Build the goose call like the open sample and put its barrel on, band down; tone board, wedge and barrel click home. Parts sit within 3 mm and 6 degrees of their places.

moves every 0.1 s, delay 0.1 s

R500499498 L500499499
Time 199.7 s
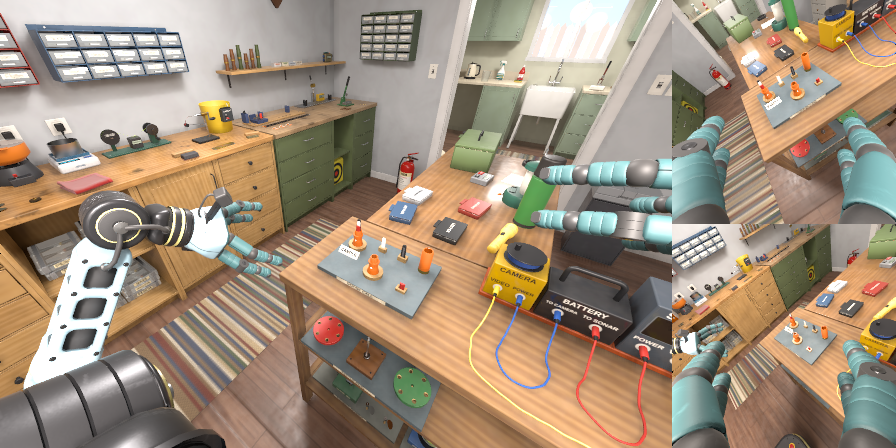C534 R560531302469547582593532517112t519434631i519566631m481566631r481434631e613565224 L463578353564555554541535416112t519566631i519434631m481434631r481566631e408605278

B502503504
B508511514
B517522528
R497501505 B524533542
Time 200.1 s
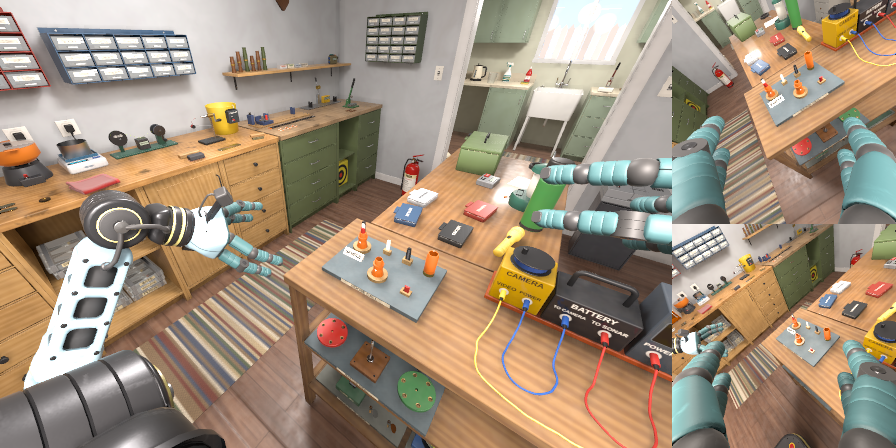C534 R560531303468546583593533517112t519434631i519566631m481566631r481434631e613565224 L463577354564555554541536416112t519566631i519434631m481434631r481566631e408605280

B529542552
B533548559
B535551562
L499499497 B534551562
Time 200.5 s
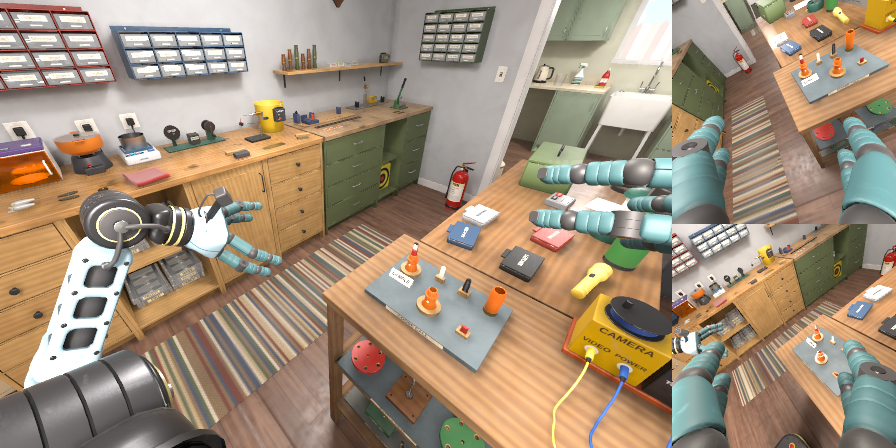C534 R560531303468547582593533517112t519434631i519566631m481566631r481434631e614564218 L463578354564555554541535416112t519566631i519434631m481434631r481566631e410605277

B532548559
B529541552
B523533542
B516523529
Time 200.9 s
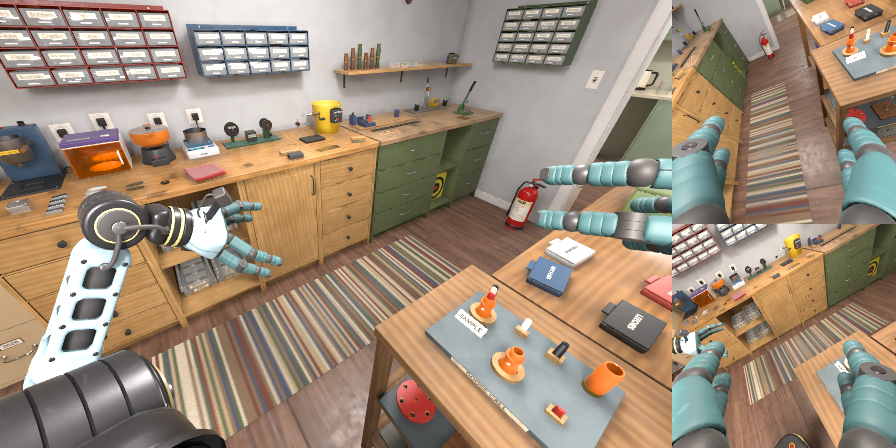C535 R560531302469548582593532517112t519434631i519566631m481566631r481434631e614564219 L464578353564555553541535415112t519566631i519434631m481434631r481566631e410605276

B509512515
hold
hold
hold
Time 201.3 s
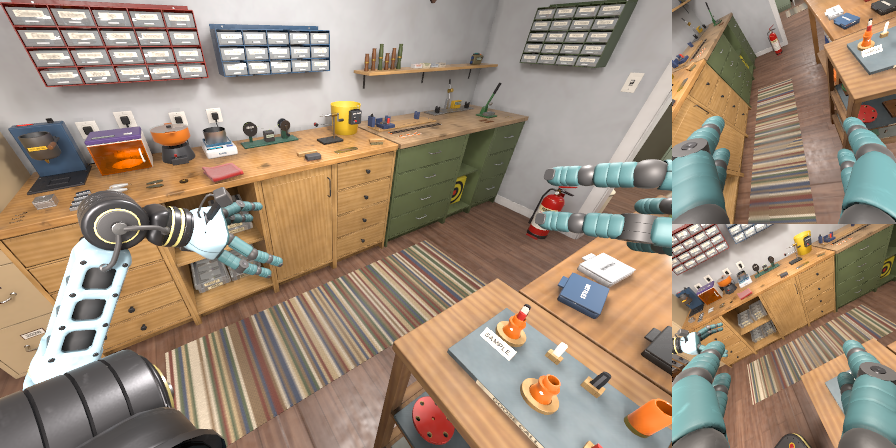C534 R561531301469547582593532517112t519434631i519566631m481566631r481434631e614565223 L464577352564555554541535416112t519566631i519434631m481434631r481566631e408605278

hold
hold
hold
hold
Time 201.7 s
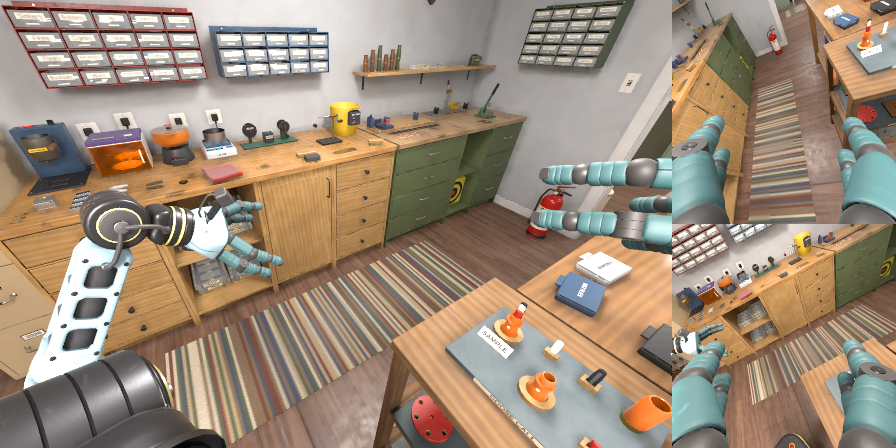C534 R560531302468547582593532517112t519434631i519566631m481566631r481434631e613564224 L464578353564555553541535416112t519566631i519434631m481434631r481566631e408605278

hold
R512511504500498498500t500507500i500493500m500493500r500507500
R524524512499496496500t500512500i500488500m500488500r500512500
R535536519498494494500t500512500
